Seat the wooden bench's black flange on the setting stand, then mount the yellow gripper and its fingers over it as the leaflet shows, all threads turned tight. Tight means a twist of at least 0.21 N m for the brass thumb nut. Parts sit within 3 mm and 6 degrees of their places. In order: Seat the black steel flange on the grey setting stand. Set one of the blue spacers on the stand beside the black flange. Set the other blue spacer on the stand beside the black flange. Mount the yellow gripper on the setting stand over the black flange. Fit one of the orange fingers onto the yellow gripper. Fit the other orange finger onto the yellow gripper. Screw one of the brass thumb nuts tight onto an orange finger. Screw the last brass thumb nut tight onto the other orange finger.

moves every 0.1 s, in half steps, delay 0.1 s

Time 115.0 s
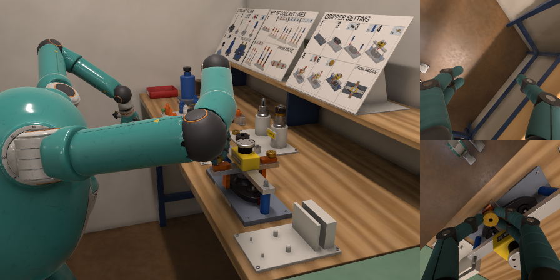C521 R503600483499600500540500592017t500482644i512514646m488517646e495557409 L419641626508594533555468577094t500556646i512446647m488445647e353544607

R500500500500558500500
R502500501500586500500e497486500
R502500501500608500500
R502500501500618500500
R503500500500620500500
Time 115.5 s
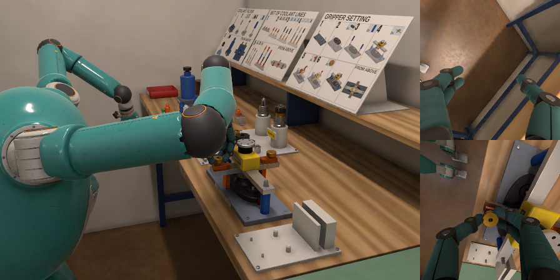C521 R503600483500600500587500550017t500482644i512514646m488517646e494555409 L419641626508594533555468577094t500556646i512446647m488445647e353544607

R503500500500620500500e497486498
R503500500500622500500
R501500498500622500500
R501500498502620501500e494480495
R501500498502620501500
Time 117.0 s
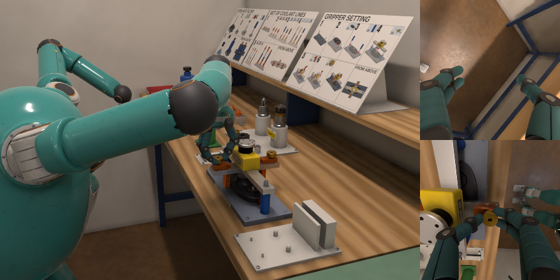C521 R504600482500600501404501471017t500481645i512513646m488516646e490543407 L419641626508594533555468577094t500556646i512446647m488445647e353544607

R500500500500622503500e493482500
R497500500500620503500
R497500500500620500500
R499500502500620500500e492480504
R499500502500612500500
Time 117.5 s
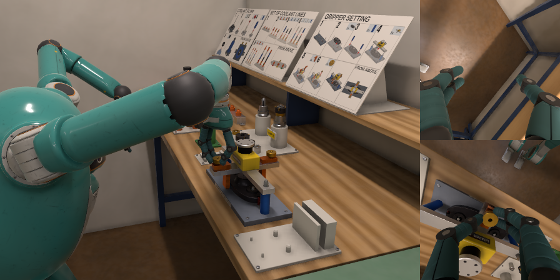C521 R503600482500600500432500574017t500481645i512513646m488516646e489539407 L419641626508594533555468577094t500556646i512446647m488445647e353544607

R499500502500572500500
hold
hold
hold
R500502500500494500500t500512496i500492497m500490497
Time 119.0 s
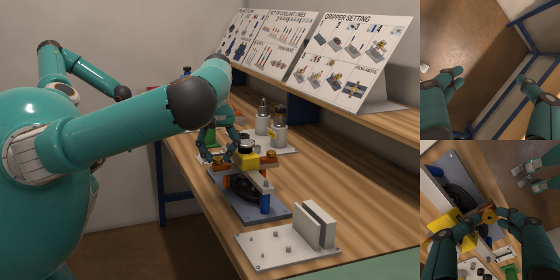C521 R503599483499600500400499504027t500476645i512519646m488521646e490542408 L419641626508594533555468577094t500556646i512446647m488445647e352545607

R500500500501380498500m500502500
R500500500501380498500t500499500
R500502500498380499500i500501500m500501500
R500502500498380499500e505512504
R500500500500380500500
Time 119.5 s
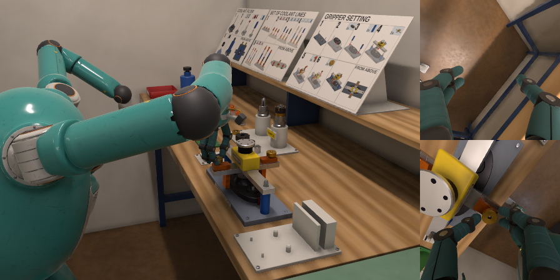C521 R503599483500600500453500412030t500476645i512523647m488523646e492547408 L419641626508594533555468577094t500556646i512446647m488445647e352545607

R500500500500380500500
R500500500500380500500
R500500500500380500500e503510502
R500500500500380500500
R500500500500380500500
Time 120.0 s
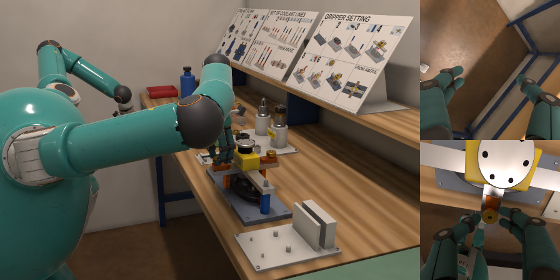C521 R503599483499600500559501420031t500475645i512523647m488523646e493550408 L419641626508594533555468577094t500556646i512446647m488445647e352545607

R501502498500380500500
R500500500500380500500e503512502
R500500500500380500500
R502498501500380500500
R500502500498380499500e503512502
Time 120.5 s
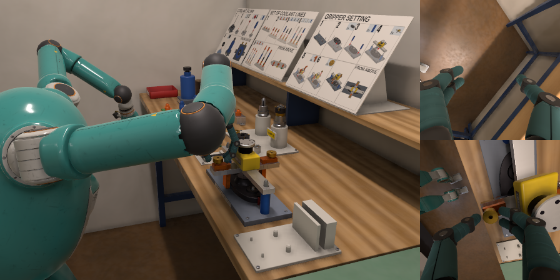C521 R503599483500600501598500519031t500475645i512523647m488523646e494554409 L419641626508594533555468577094t500556646i512446647m488445647e352544607

R500502500500380500500
R500504500500388500500
R500504500500430500500
R500502500500474500500
hold
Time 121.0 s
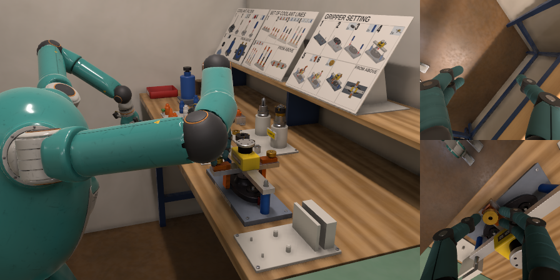C521 R503600483500600501540500592031t500475645i512523647m488523646e495558409 L419641626508594533555468577094t500556646i512446647m488445647e352545607

hold
R500500500500502500500t500504500i500496500m500496500
R500500500500506500500t500505500i500495500
R500500500500512500500t500505500i500495500m500495500
R500500500500518500500t500505500i500495500m500495500e498492499
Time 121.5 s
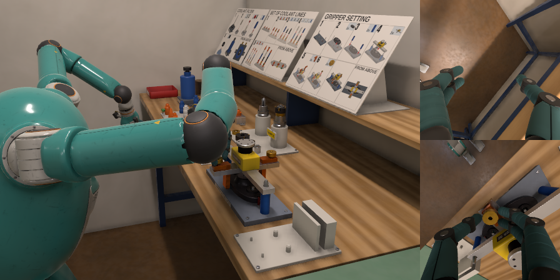C521 R503600483499600501540500592025t500478645i512521647m488521646e495558409 L419641626508594533555468577094t500556646i512446647m488445647e352545607

R500500500500532500500t500505498i500496499m500497499
R500500500500552500500t500514494i500490496m500491496
R500500500500582500500t500522489i500484493m500484493
R500500500500606500500t500520490m500486494
R500500500500618500500t500521490i500484493m500485494e496482499
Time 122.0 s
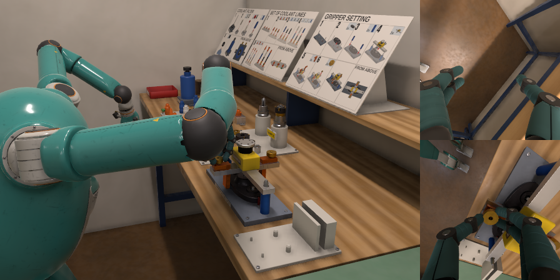C521 R503600482500600500574500567018t500482645i512517646m488517645e494556409 L419641626508594533555468577094t500556646i512446647m488445647e352545607

R500498500500620500500t500521490i500483493
R500498500500620500500m500484494
R500502500500620500500
R500500500500622500500
R500498500500622500500e495482496
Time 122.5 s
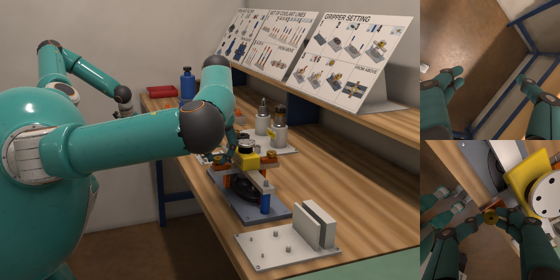C521 R503600483500600500593500464017t500482644i512517646m488516645e494553409 L419641626508594533555468577094t500556646i512446647m488445647e353544607

R501498498500620500500
R501498498500620500500
R501498498500620500500
R501500498500620500500e494482495
R501500498500620500500
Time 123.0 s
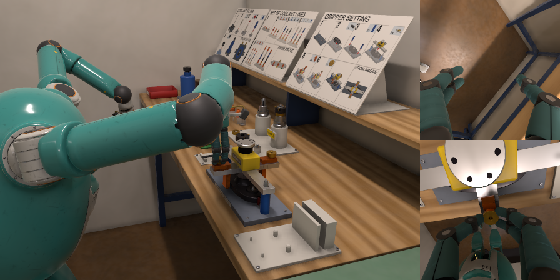C521 R503600483499600500507500400017t500482644i512517646m488516645e493549408 L419641626508594533555468577094t500556646i512446647m488445647e352545607

R500498497500622500500
R500500497500622500500
R500498497500620500500e495480496
R500498497500620500500
R500498497500620500500
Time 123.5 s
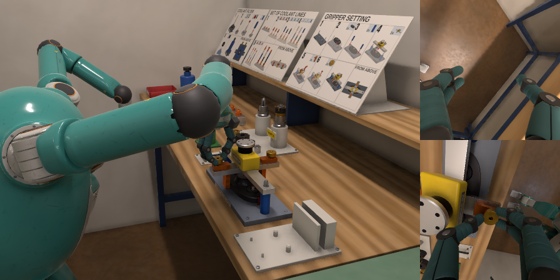C521 R504600483499600500413499451017t500482644i512517646m488516645e491545408 L420641626508594533555468577094t500556646i512446647m488445647e353544607

R497502498500620503500m500487495
R498500499500620503500e493482500
R498498499500620500500
R498498499500622500500
R497498500500622500500
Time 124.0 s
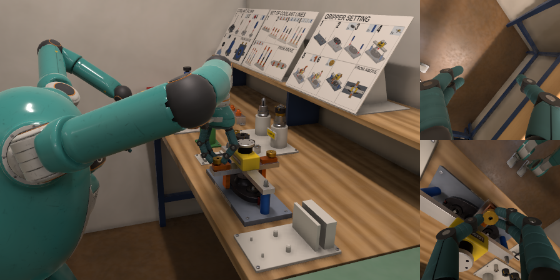C521 R504600482500600500418500557017t500482644i512516646m488516645e489540408 L420641626508594533555468577094t500556646i512446647m488445647e353544607

R497498500499612502500e492480504
R497498500500570500500
R497498500500526500500
hold
hold
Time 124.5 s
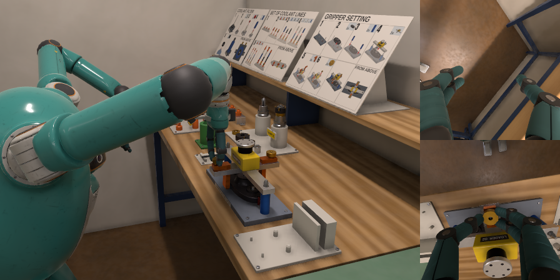C521 R504600482500600500481500598017t500482644i512516646m488516645e488537408 L419641626508594533555468577094t500556646i512446647m488445647e353544607

R499498502500492500500t500512496i500492497m500492497
R499498502500484500500t500499500i500499500m500499500
R499496502500464500500t500498500i500501500m500501500
R499494502500440500500t500498500i500502500m500503500
R499494502500412500500t500498500i500503500m500504500
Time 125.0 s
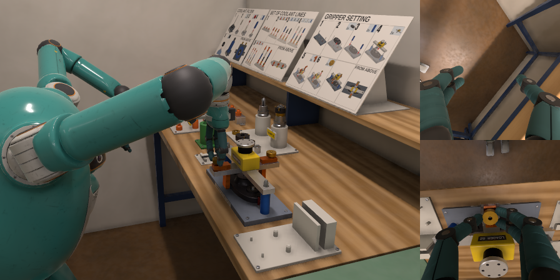C521 R504600482500600500468500595021t500479645i512517646m488517646e488538408 L419641626508594533555468577094t500556646i512446647m488445647e353544607

R500498500500392500500m500503500
R500500500500382500500t500500499e506514499
R500500500500380500500
R500500500500380500500i500502500m500502500
R500502500500380500500
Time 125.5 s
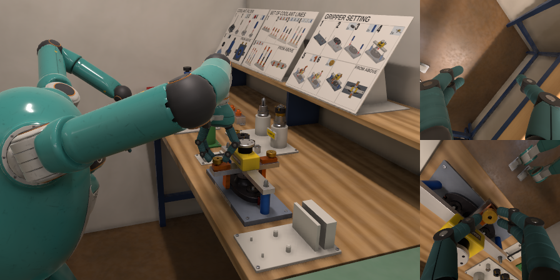C521 R503599483499600500403499526026t500477644i512520646m488520646e490541408 L419641626508594533555468577094t500556646i512446647m488445647e353544607

R500500500501380498500e504512498
R500500500500380500500t500500501
R500500500500380500500
R500502500500380500500
R500500500500378500500t500499500i500501500e504512501
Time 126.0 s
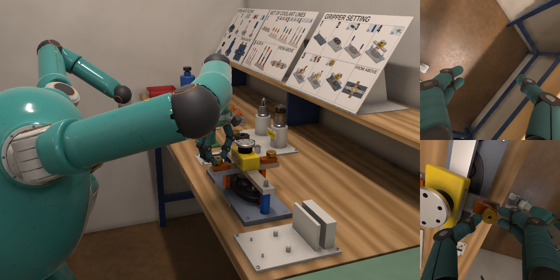C521 R503599483499600500434500425027t500477645i512522646m488522646e492546408 L419641626508594533555468577094t500556646i512446647m488445647e353544607

R500500500500378500500m500501500
R500498500500380500500t500499500
R500498500500380500500
R500502500500380500500i500501500e503512500
R500500500501380498500t500499500
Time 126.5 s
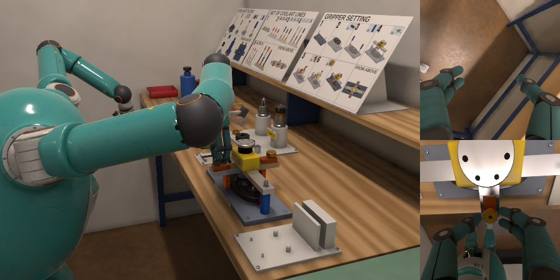C521 R503599483499600500540500408029t500476645i512523646m488523646e493551408 L419641626508594533555468577094t500556646i512446647m488445647e352545606

R500500500500380500500
R500504500500380500500
R502500501500380500500m500501500e503510502
R500500500500380500500
R500498500500380500500
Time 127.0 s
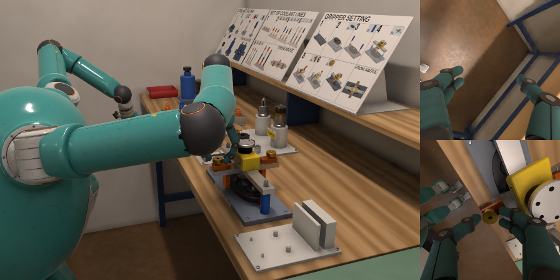C521 R503599483499600500600501497030t500475645i512523646m488523646e494554409 L419641626508594533555468577094t500556646i512446647m488445647e353544607

R500500500500380500500m500500501
R503504500500380500500e502510501
R501506498498388499500
R500504500500430500500
R500504500500474500500
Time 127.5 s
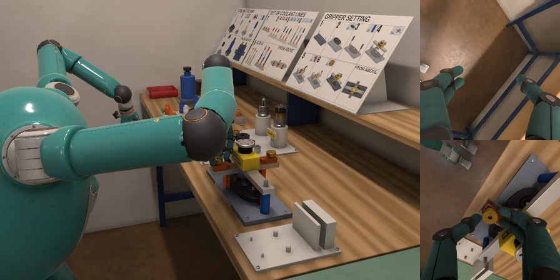C521 R504600482500600500549500587031t500475645i512523646m488524647e495557409 L420641626508594533555468577094t500556646i512446647m488445647e353544607

R500500500
hold
Rt500503500i500497500m500495499
R500500500500502500500t500504501i500496501m500494500
R500500500500504500500
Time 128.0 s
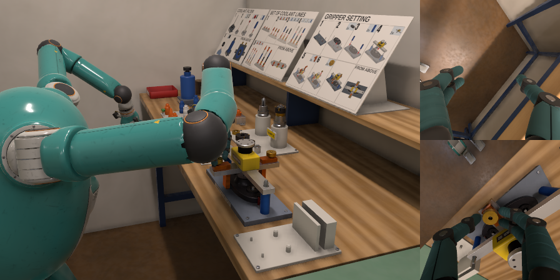C521 R503600482500600500538500592028t500477645i512522646m488522647e495558409 L419641626508594533555468577094t500556646i512446647m488445647e353544607

R500500500500510500500t500505500i500495500m500496500
R500500500500518500500t500503499i500498499m500498499
R500500500500534500500t500511496i500492497m500492497
R500500500500554500500t500518492i500487495m500487495
R499500502500582500500t500516493i500489496m500489496
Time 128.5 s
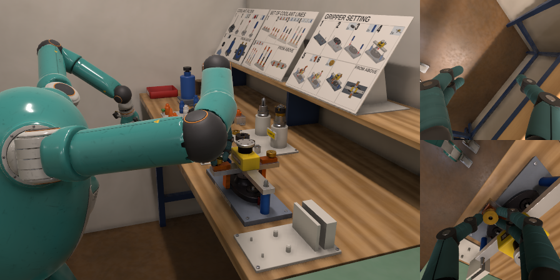C521 R503600482500600500557500582020t500480645i512518646m488517646e495558409 L419641626508594533555468577094t500556646i512446647m488445647e353544607

R499500502500606500500t500516494i500488496m500489496e497484498
R499500502500618500500t500516494m500488496
R502500501500620500500t500519492i500485495m500486495
R502500501500620500500t500521491i500484494m500484494
R502500501502620501500t500523489i500482493m500483493
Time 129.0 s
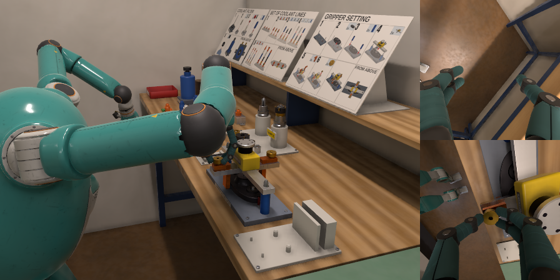C521 R503600482499600500600501496018t500481645i512517646m488516646e494555409 L419641626508594533555468577094t500556646i512446647m488445647e352545607

R500500500501620498500i500483494m500484494e495482496
R500500500500620500500t500522490i500484494
R500500500500620500500
R503500500500622500500
R501500498500622500500e494480498
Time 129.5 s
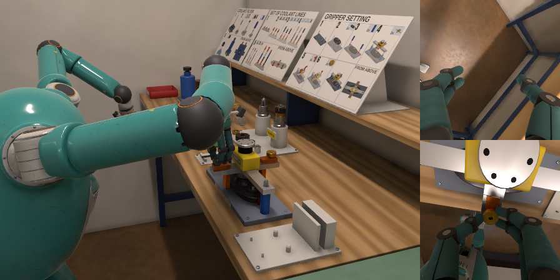C521 R503600483500600500540500408018t500481645i512517646m488516646e493551408 L419641626508594533555468577094t500556646i512446647m488445647e352545607

R501500498500620500500t500521491i500485494m500485494
R501500498500620500500
R501500498500620500500
R500500497500620500500
R500500497500620500500e495482496
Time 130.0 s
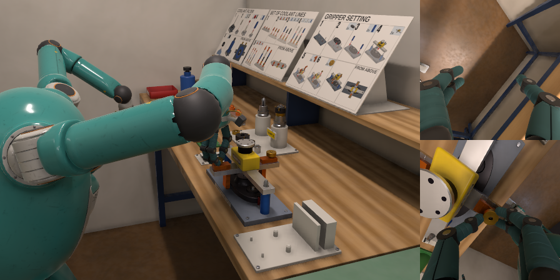C521 R504600483500600500434500425018t500481645i512517646m488516646e492547408 L419641626508594533555468577094t500556646i512446647m488445647e352545607

R500500497500620500500
R500500497500622500500
R498504499500622503500t500521491i500487495m500487495
R500500500500620503500e492478501
R498500499500620503500
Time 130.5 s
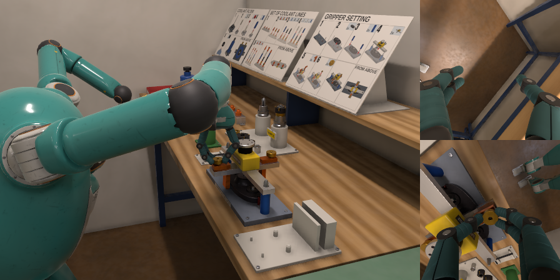C521 R504600482500600500404500527018t500481645i512516646m488515646e490543408 L419641626508594533555468577094t500556646i512446647m488445647e353545607

R498500499500620500500t500520491m500487495
R497500500500620500500
R499500502500612500500t500519492i500488496
R499498502502572501500
hold
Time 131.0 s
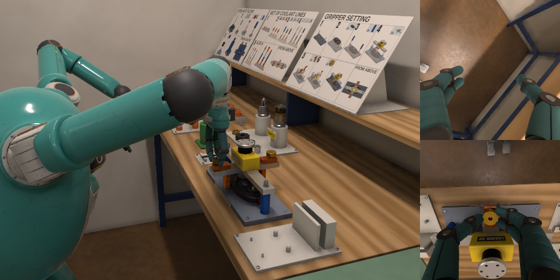C521 R504600482500600500476500597018t500481645i512517646m488515646e489538408 L419641625508594533555468577094t500556646i512446647m488445647e353544607

R499500502t500518493i500489496m500489496
Rt500519491i500487495m500487495
Rt500515495i500490497m500490497
R499500502500494500500t500505498i500497499m500497499
R499498502500484500500t500499500i500501500m500501500
R499496502500464500500t500498500i500502500m500502500
R499494502500440500500t500497500i500503500m500503500
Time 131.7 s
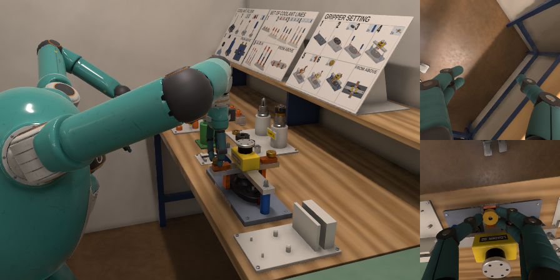C521 R504600482500600500476499597020t500479645i512518646m488516646e488538408 L419641626508594533555468577094t500556646i512446647m488445647e353544607

R499494502500412500500t500497500i500504500m500503500e503506502
R500496500500392500500i500503500m500503500
R500500500498384499500
R501502498500380497500t500500499i500501500m500502500
R500500500500378500500i500501500m500502500e504512498
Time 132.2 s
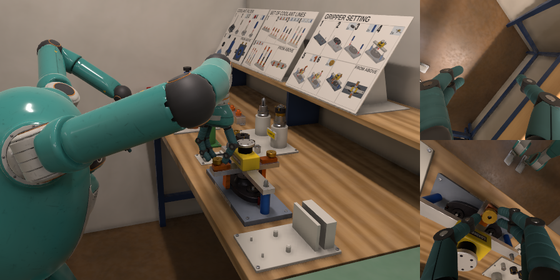C521 R503599482499600500412499547028t500475646i512522646m488520646e490541408 L419641626508594533555468577094t500556646i512446647m488445647e353544607

R500500500500380500500i500501500m500502500
R500500500500380500500t500500501i500501500m500502500
R500500500500380500500i500501500
R502502501500380500500
R502500501500380500500e504512501
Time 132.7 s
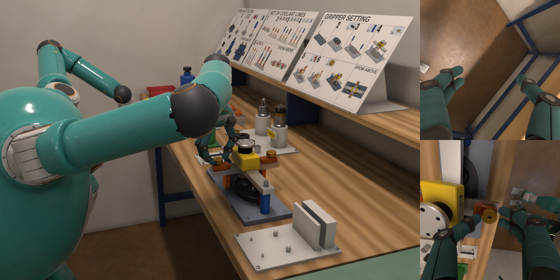C521 R503599482499600500419500441030t500476646i512523646m488523646e491546408 L419641626508594533555468577094t500556646i512446647m488445647e353544607

R500500500500380500500
R498500499500380500500
R500500500500378500500
R500500500500380500500e503510502
R500500500501380498500
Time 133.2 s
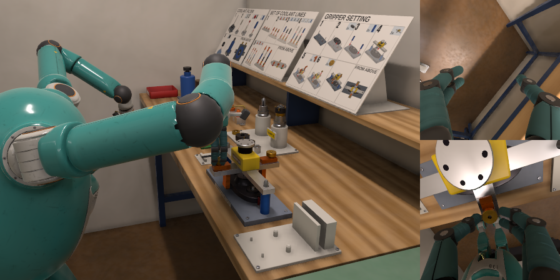C521 R503599482499600500519500402030t500476646i512523646m488523646e493550408 L419641626508594533555468577094t500556646i512446647m488445647e352545607

R500500500500380500500
R500502500500380500500
R500500500500380500500e503512502
R500500500500380500500
R500500500500380500500
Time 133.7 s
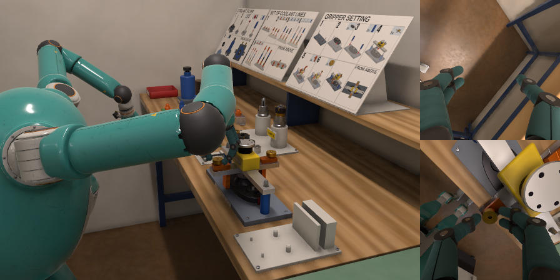C521 R503599482499600500597501474030t500476646i512523646m488523646e494554408 L419641626508594533555468577094t500556646i512446647m488445647e352545607

R500502500500380500500e502508501
R502500501500380500500
R500502500500380500500
R501508498500388500500
R501506498500428500500
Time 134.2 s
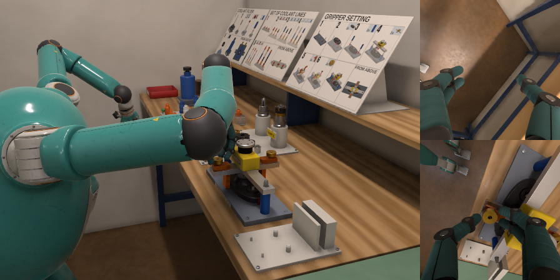C521 R503600482499600500565500576030t500476646i512523646m488523646e495557409 L419641626508594533555468577094t500556646i512446647m488445647e353544607

R500504500498474499500
R499500502
R499498502500500500500
Rt500505499i500496500m500496500
R500500500500502500500t500506499
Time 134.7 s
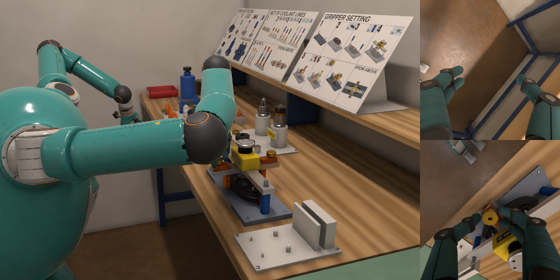C521 R503600482500600500538500592030t500476646i512523646m488523646e495559409 L419641626508594533555468577094t500556646i512446647m488445647e353544607

R501500498500506500500i500496500m500496500
R500500500500510500500t500499500i500496500m500496500
R500500500500518500500t500502500i500499500m500499500
R500500500500534500500t500512496i500492498m500493498
R500500500500552500500t500522491i500486495m500486495
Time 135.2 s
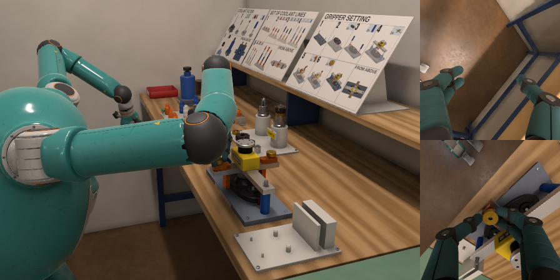C521 R503600482500600500546500589022t500479645i512518646m488518646e495558409 L419641626508594533555468577094t500556646i512446647m488445647e353544607

R499500502500582500500t500524488i500482493m500483493e497484498
R499500502500606500500t500522489i500484493
R500500503500618500500t500522490i500483493m500483493
R502500501500620500500m500483494
R502500501501620498500
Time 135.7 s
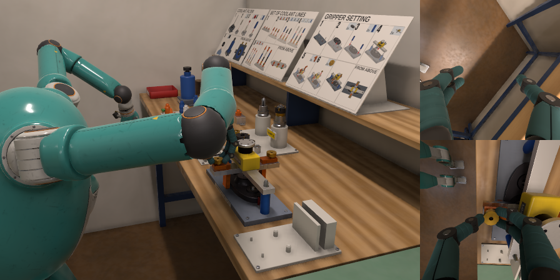C521 R503600482499600500596501529017t500483644i512517646m488517646e494556409 L419641626508594533555468577094t500556646i512446647m488445647e353544607

R500500500501620498500
R502500501502620501500m500484494e495482496
R503500500502622501500t500521491i500484494
R501500498500622500500
R501500498500620500500t500520491m500485494
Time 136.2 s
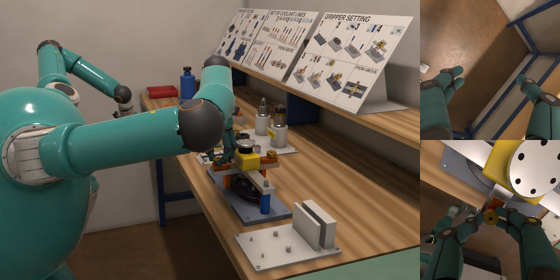C521 R503600483499600501568501427017t500482645i512517646m488517646e493552408 L419641626508594533555468577094t500556646i512446647m488445647e352544607

R501500498500620500500
R501500498500620500500i500485495m500486495e496484499
R501500498500620500500t500520492i500486495
R501500498500620500500
R500500497500620500500t500519492e494482498
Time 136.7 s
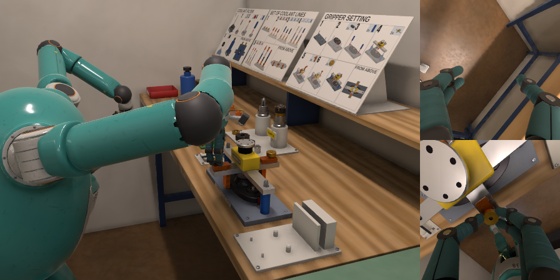C521 R503601483500600500463500407017t500482645i512517646m488516646e492549408 L419641626508594533555469577094t500556646i512446647m488445647e352545607

R500500497502622501500m500487495
R498500499502622501500
R498502499499620502500t500518492i500488495m500488495
R498504499499620504500t500518492i500489496m500490496e496484502
R500502500500620503500t500517493i500490497m500491497
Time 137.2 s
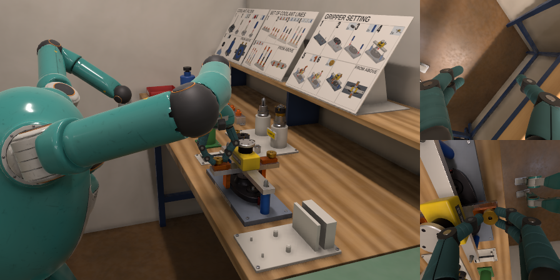C521 R504601482501600500400501493018t500481646i512516646m488516646e491545407 L419641626508594533555468577094t500556646i512446647m488445647e353544607

R498500499502620501500i500489496m500489496
R497500500500620503500t500517493i500488495
R497500500499620502500e491476506
R499500502500612500500i500488496
R499500502500572500500
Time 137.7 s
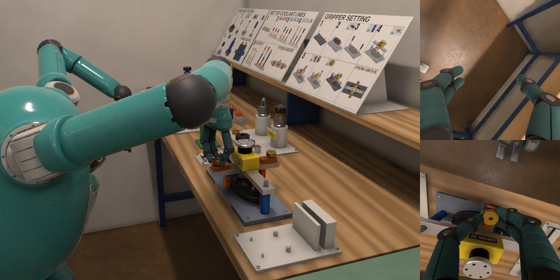C521 R504601482499600500450500587018t500482645i512517646m488517646e489540408 L420641626508594533555468577094t500556646i512446647m488445647e353544607

R499498502
R499500502
R499500502500500500500
hold
hold
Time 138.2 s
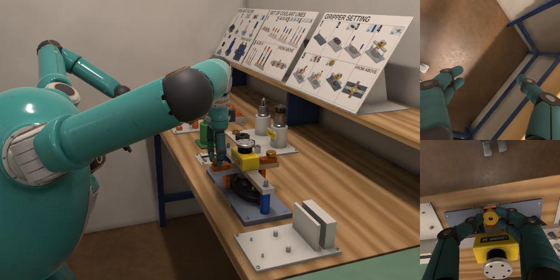C521 R503601482500600500480500598018t500482645i512517646m488517646e488538408 L419641626508594533555468577094t500556646i512446647m488445647e352545607

hold
R500500500500494500500t500513495i500491497m500492497
R500500500500484500500t500504498i500497499m500497499
R499496502500466500500t500499500i500501500m500501500
R499492502500442500500t500498500i500502500m500502500
R500492500500414500500t500497500i500503500m500504500
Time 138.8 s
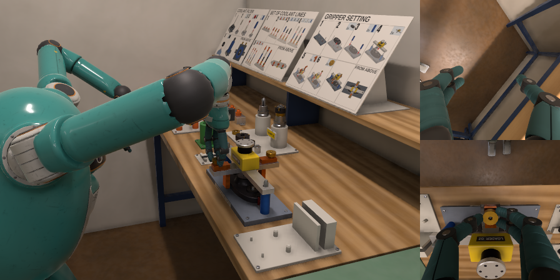C521 R503600482499600500462500592021t500480645i512518646m488518646e489539408 L419641626508594533555468577094t500556646i512446647m488445647e352545607

R500496500501392498500t500497500i500504500m500504500
R500500500500382500500
R500500500500380500500i500503500m500502500e506514502
R501500498500380500500t500499500m500502500
R500500500500380500500
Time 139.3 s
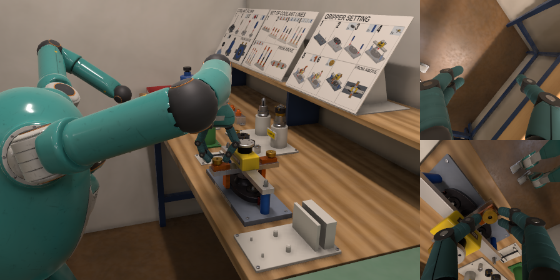C521 R503599482499600500401499515029t500476646i512522646m488522646e490543408 L420641626508594533555468577094t500556646i512446647m488445647e352544607

R500502500500380500500
R502500501501380498500e504512501
R502502501500380500500
R500500500498380499500
R500500500500380500500
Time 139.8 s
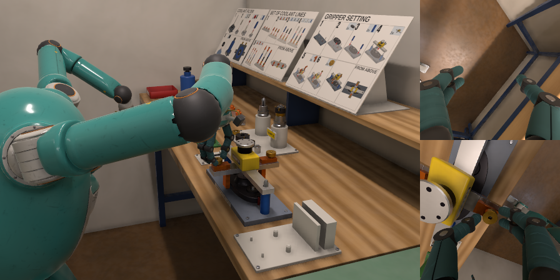C521 R503600482499600500443500418030t500476646i512523646m488523646e492547408 L419641626508594533555469577094t500556646i512446647m488445647e352545607

R500500500500380500500e503510500
R500500500500380500500
R500500500500380500500
R500502500500380500500
R500500500500380500500e503512500
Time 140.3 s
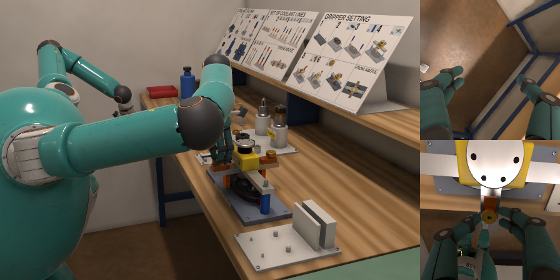C521 R503600482499600500550500413030t500476646i512523646m488523646e493551408 L419641626508594533555468577094t500556646i512446647m488445647e352544607

R500500500500380500500
R500500500500380500500
R500502500500380500500e503512500
R500500500500380500500
R501498498500380500500i500501500
